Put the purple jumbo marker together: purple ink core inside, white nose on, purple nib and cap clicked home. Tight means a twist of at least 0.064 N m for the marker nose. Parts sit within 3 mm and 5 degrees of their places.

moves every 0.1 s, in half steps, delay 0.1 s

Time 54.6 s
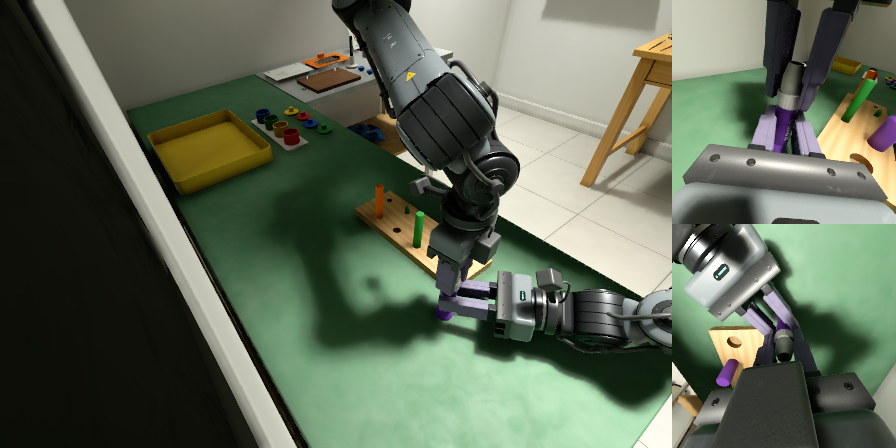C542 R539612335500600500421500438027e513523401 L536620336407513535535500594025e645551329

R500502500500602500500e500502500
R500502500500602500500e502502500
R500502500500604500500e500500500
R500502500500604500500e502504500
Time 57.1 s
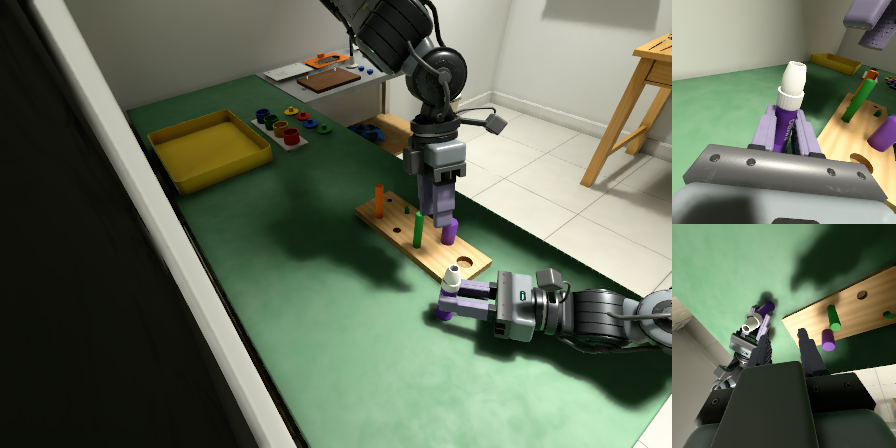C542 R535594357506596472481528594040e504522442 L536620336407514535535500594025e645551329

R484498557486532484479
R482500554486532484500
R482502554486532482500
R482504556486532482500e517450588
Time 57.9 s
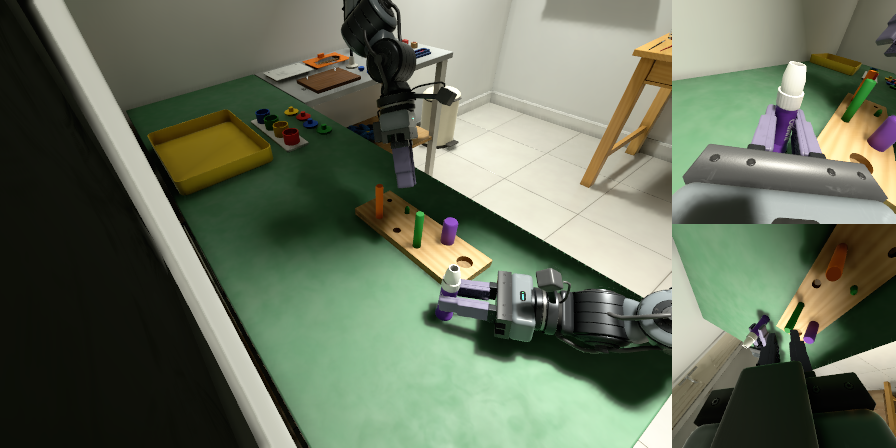C542 R527596382510586449536545582019e511506485 L536620336407514535535500594025e646551330

R480514554490530479500
R483516550492528481500
R487516545494524483500
R488514537494522483500e526492525
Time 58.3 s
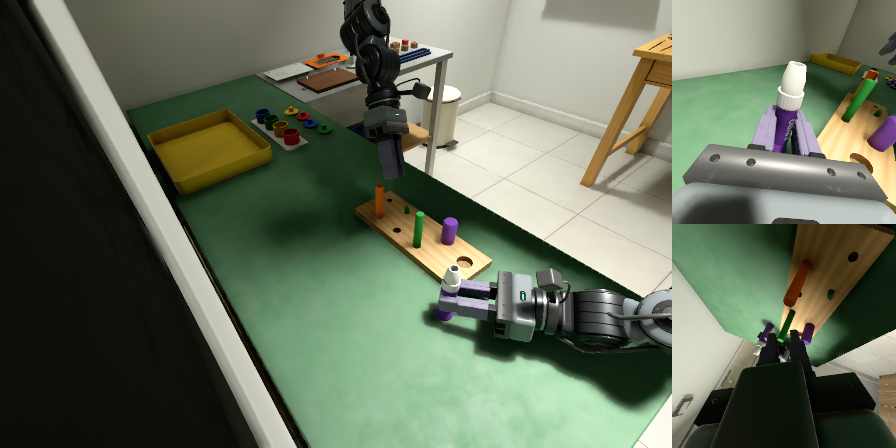C542 R523598393511580441559543569019e515497494 L536620336407514535535500594025e646551330

R491512529495518485500e541510528
R493512527497514488500e549518529
R493512525497512490500e550520525
R493514527497514490500e552522524
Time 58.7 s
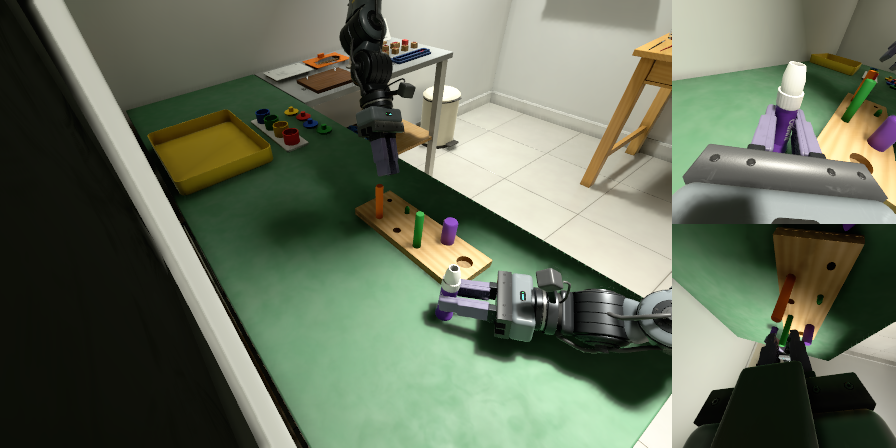C542 R521601400511577437571538559019e523497499 L536620336407514535535500594025e645551329

R490518535497520486500e570530525
R487526549496526479500e588540523
R486534555497530476500e595548514
R488538553497530476500e588552501
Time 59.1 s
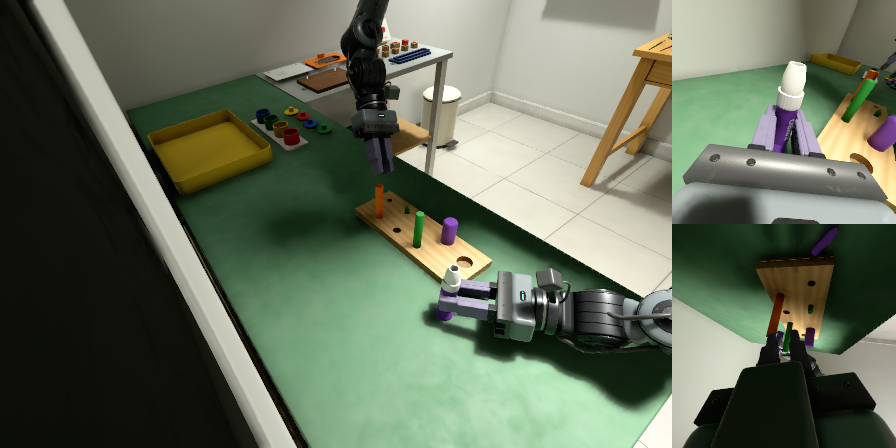C542 R519606409510574433584529545019e538504504 L536620336407514535535500594025e646551330

R493540550497528476500e579552490
R497544546501528474500e570552481
R504548541503528476500e561552476
R508548535502526478500e553546473
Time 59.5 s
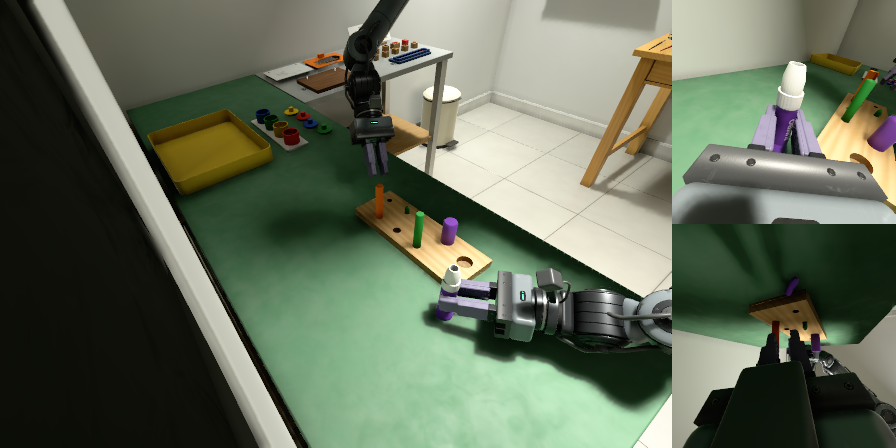C542 R518615420509571430596512524019e556515503 L536620336407514535535500594025e645551329

R507538527502520482500e537534476
R505524515503514488500e522522482
R503512506e511510491
hold
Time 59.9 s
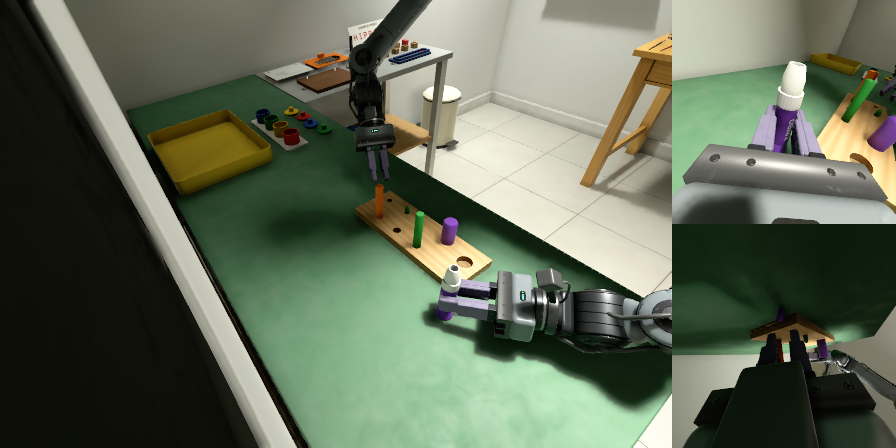C542 R520622425508571430599500511019e564523497 L536620336407514535535500594025e645551330

R500500502500500500500
hold
R500502500
R498510500500508500500
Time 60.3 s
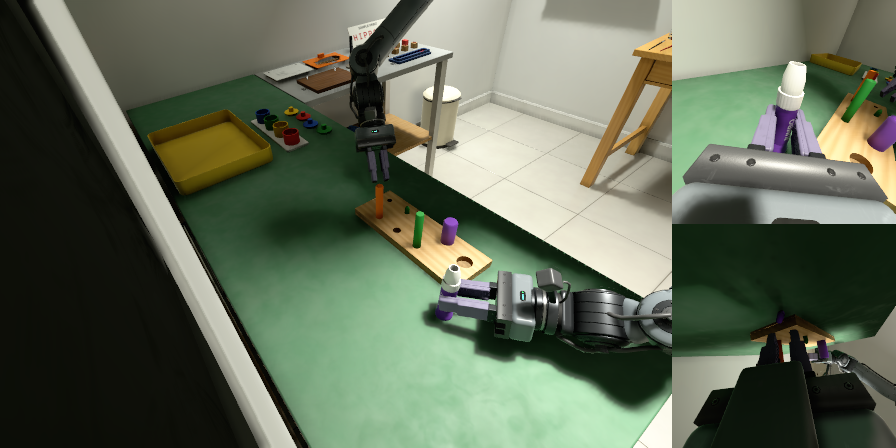C542 R520623425508571430599500511019e565523497 L536620336407514535535500594025e645551329

R498520498500516500500
R500526498500514500500e526520481
R498526496500508500500e518524478
R498522496e510522479
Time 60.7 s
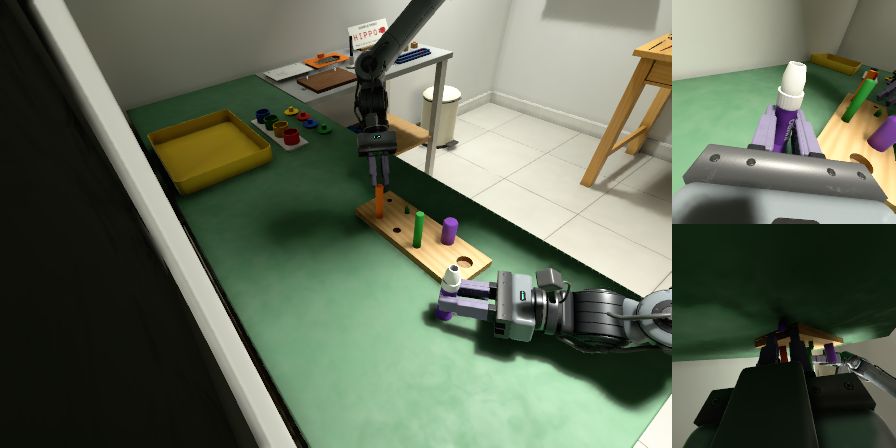C542 R520627424502571429600500502019e569526495 L536620336407514535535500594025e645551329

R500518498e506516483
R500512498
hold
R500500500
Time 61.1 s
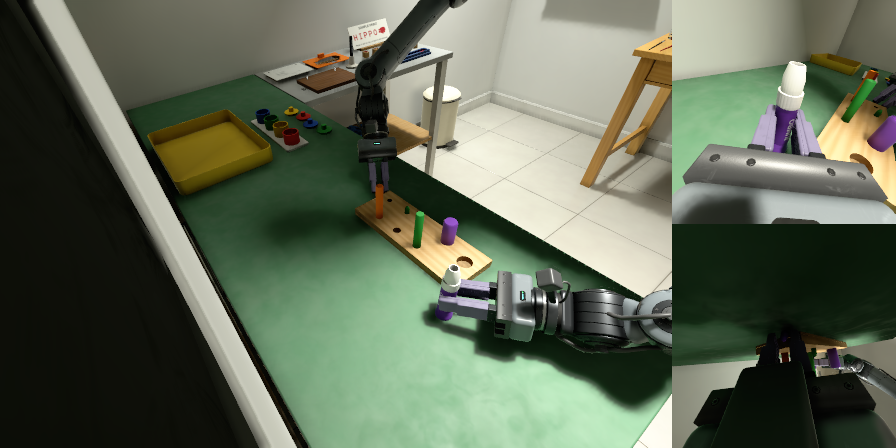C542 R519630424501571429600500501019e570530491 L536620336407514535535500594025e645551329

R502500502500500500481
hold
hold
hold
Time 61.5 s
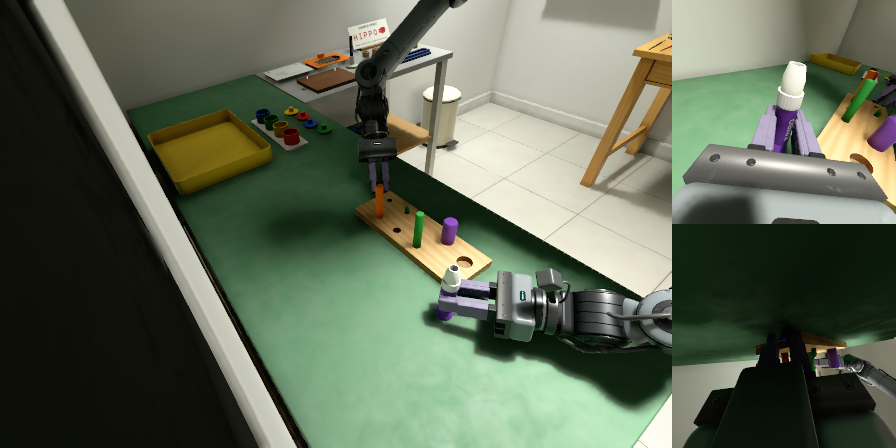C542 R519630424501571429600500501019e570530491 L536620336407514535535500594025e645551329

hold
hold
R500498500
R500490500
R500478500
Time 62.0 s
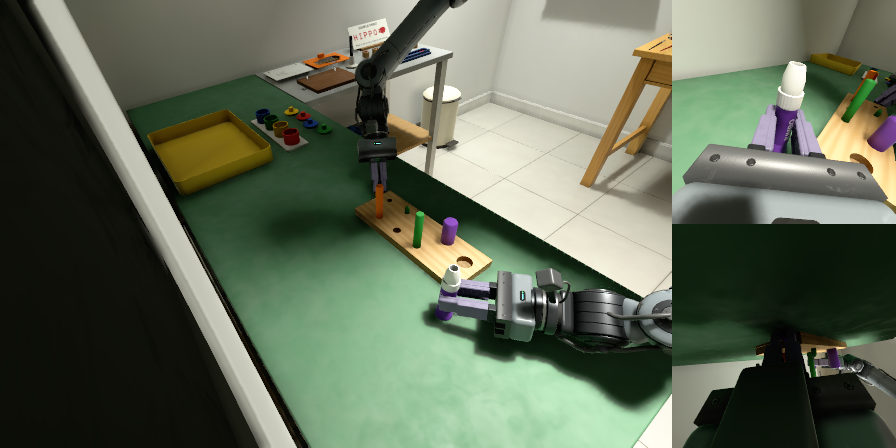C542 R519630424501571429600500501009e570530491 L536620336407514535535500594025e645551329

R502466496500496504500
R507458491501492510500
R512460481500486516500
R517466474499480524500
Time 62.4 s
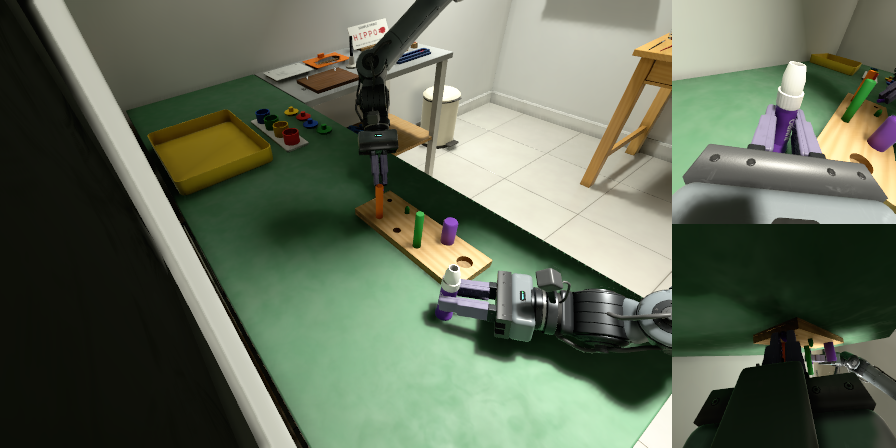C542 R520623423501571430600503504009e573527494 L536620336407514535535500594025e645551329

R517472470499476528500
R519476470499476528500
R517478470499476528500
R517478468501476528500
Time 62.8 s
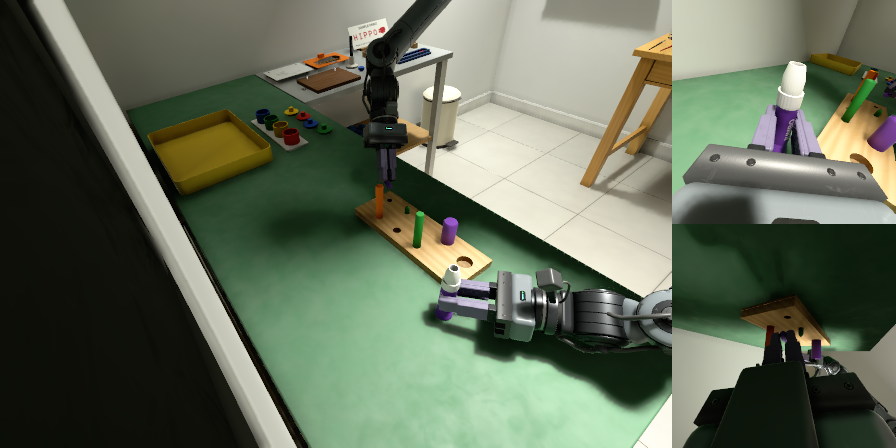C542 R524617416498571430595523521009e577524496 L536620336407514535535500594025e645551329

R518478466501474528500
R518480466501474528500
R518482466501476528500
R516482465501476528500
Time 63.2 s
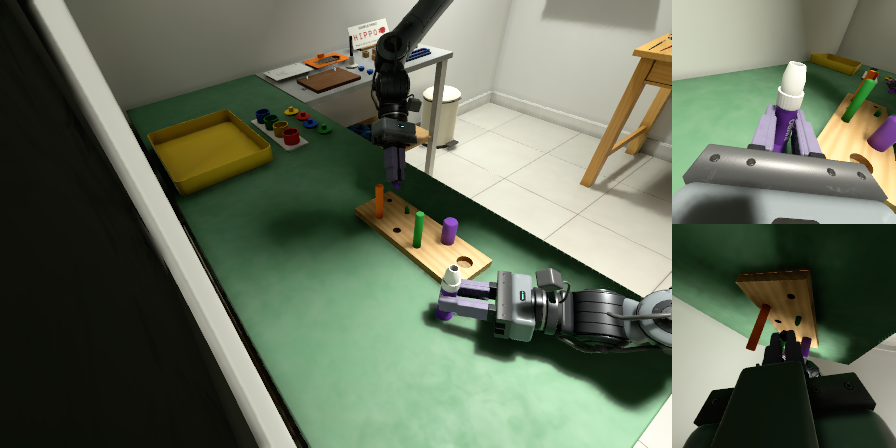C542 R527612409497571430582542539009e579522497 L536620336407514535535500594025e645551329

R516482463501474528500
R514482463501474528500
R514482463501476528500
R514484463501476528500
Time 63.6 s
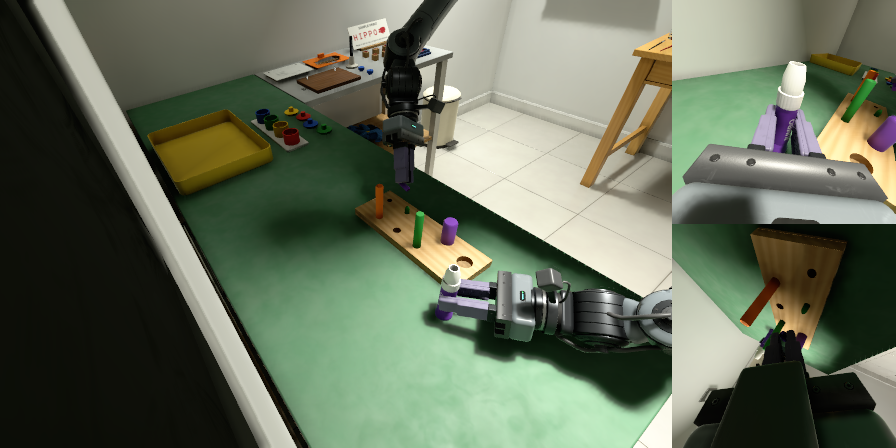C542 R531608401495571430562557554009e579522497 L536620336407514535535500594025e645551330

R514486461503476528500
R514486461503474528500
R514486461503474528500
R512486461503476528500
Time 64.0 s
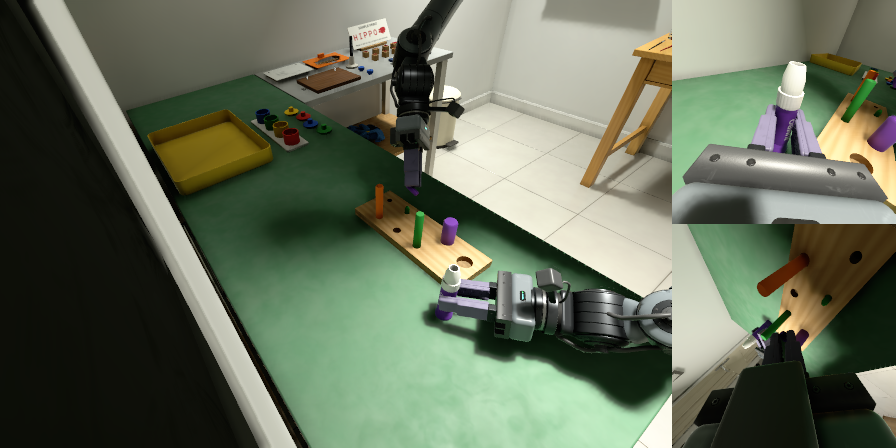C542 R534605392492571430537567565009e580523496 L536620336407514535535500594025e645551329

R510488461503476526500
R510488461503474526500
R512490461503474528500
R510490459503476528500
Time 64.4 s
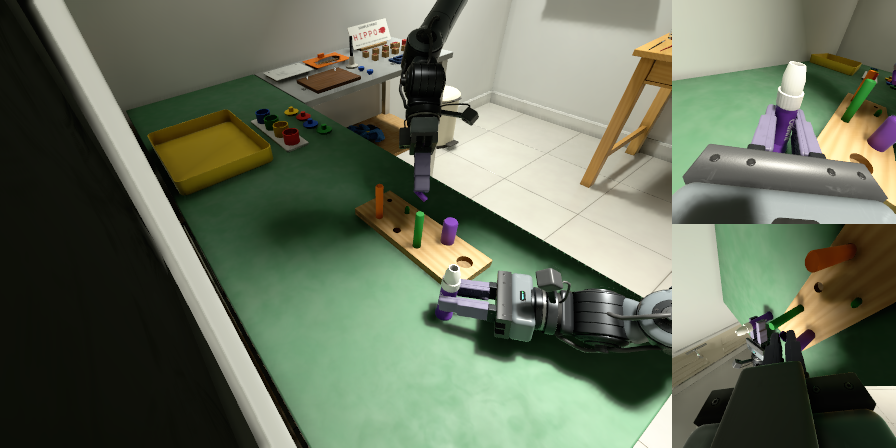C542 R536602383491572431509570571009e579526494 L536620336407514535535500594025e645551330

R510490459503476528500
R508490459503474528500
R508492459505474529500
R506492458505476527500
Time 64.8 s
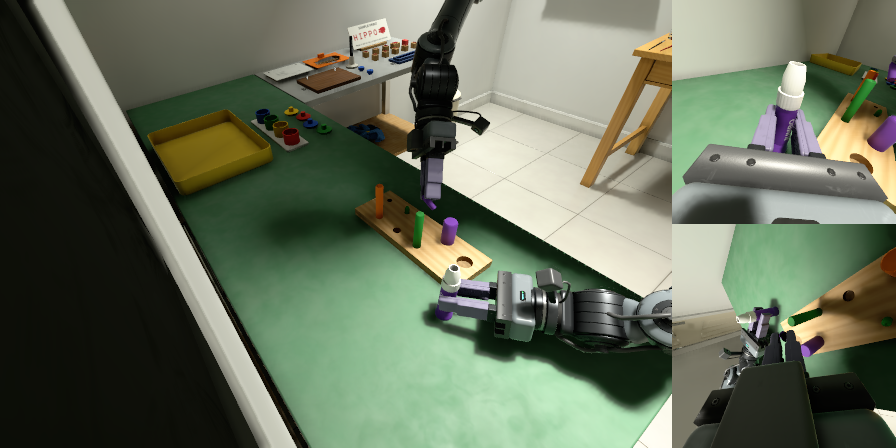C542 R538600374488571431480567572009e578530490 L536620336407514535535500594025e645551329

R506492458505476527500
R504492458505474529500
R504494458505474529500
R504494458505476527500
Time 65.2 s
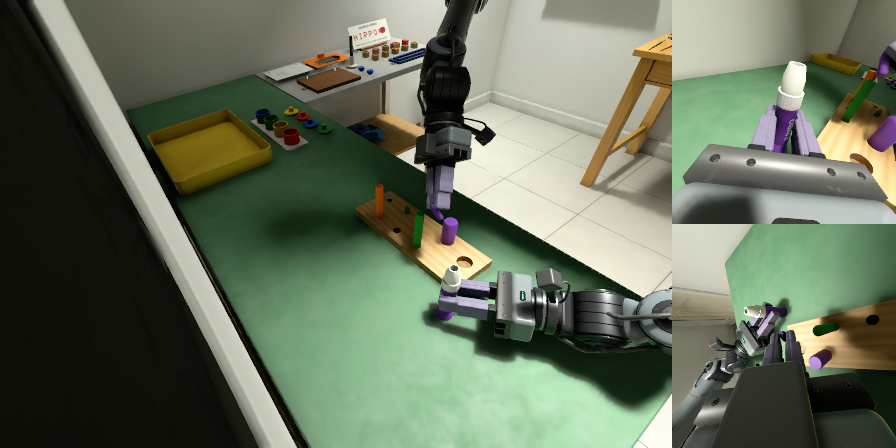C542 R539598365486571431453556568009e576535484 L536620336407514535535500594025e645551330

R505494456505476527500
R503496456505476529500
R502496458505474529500
R500496458505474529500
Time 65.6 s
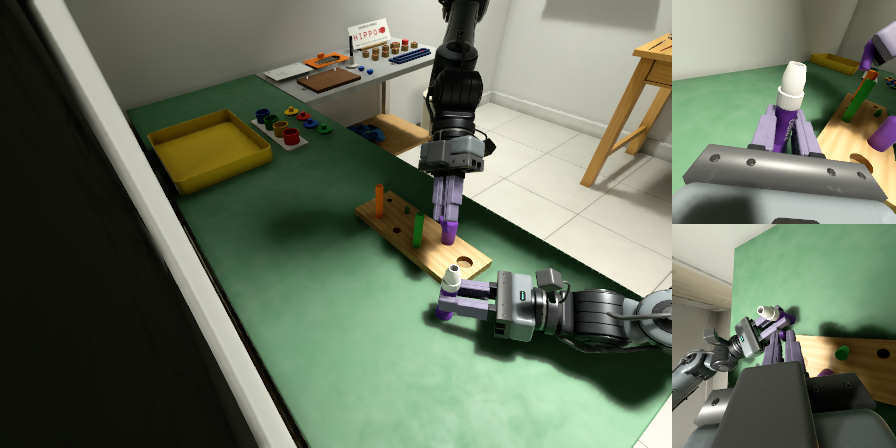C542 R540597355484571432430541559009e573539478 L536620336407514535535500594025e645551330

R498496458505476527500
R500496458507476527500
R498496458507476529500
R498496458507476529500
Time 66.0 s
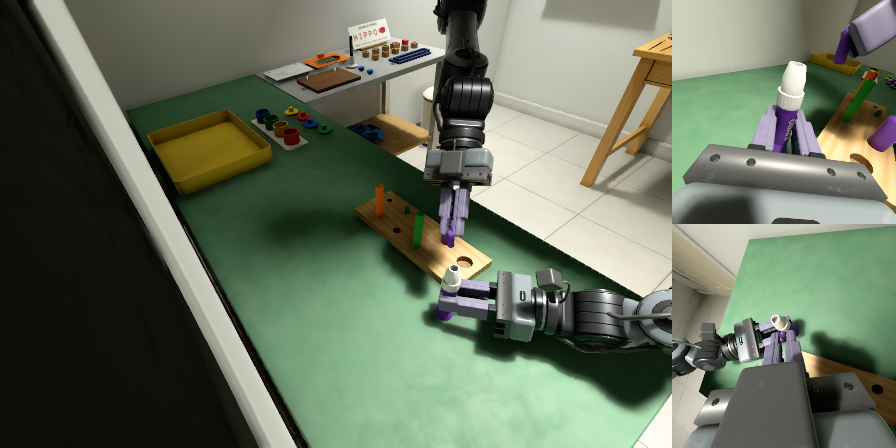C542 R540596346482571432413521545009e569543471 L536620336407514535535500594025e645551329

R498500464506478523500
R497504470504482519500
R498508482503488512500
R501508492
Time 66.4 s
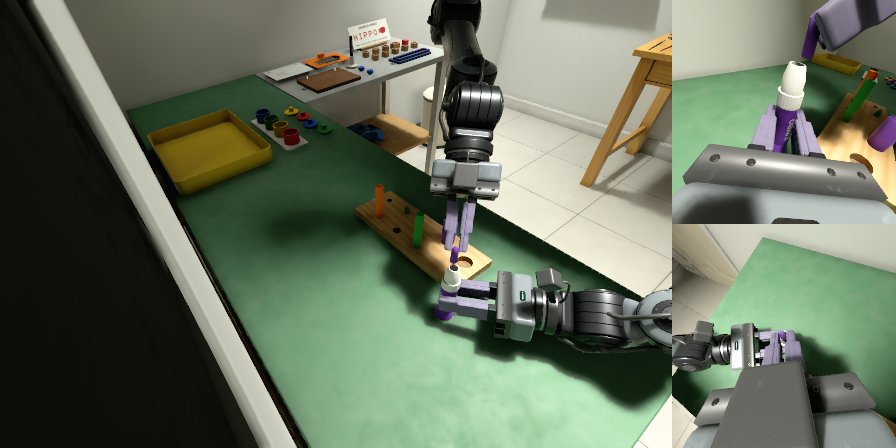C542 R539596337480571432405503530009e564546464 L536620336407514535535500594025e645551330

R500506498500498502500
R502502500
hold
hold
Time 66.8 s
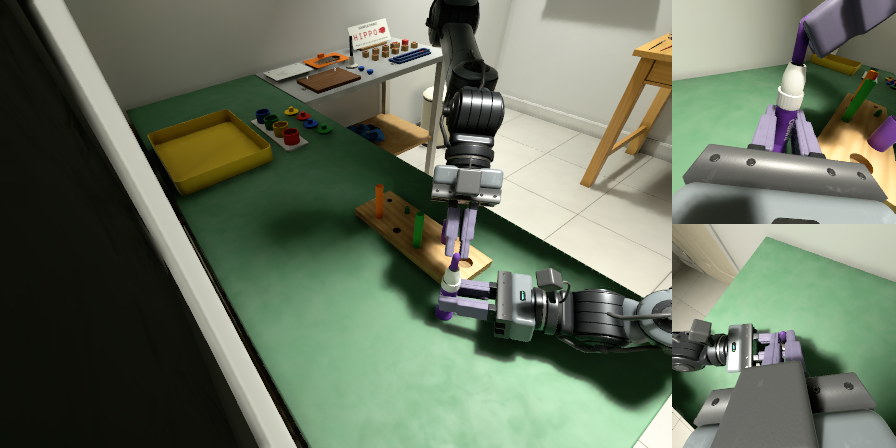C542 R539597336480570432404500528009e563547463 L536620336407514535535500594025e645551329

R502500500502500500500
R502498500504500500500
R502500500
R500506500502500500500
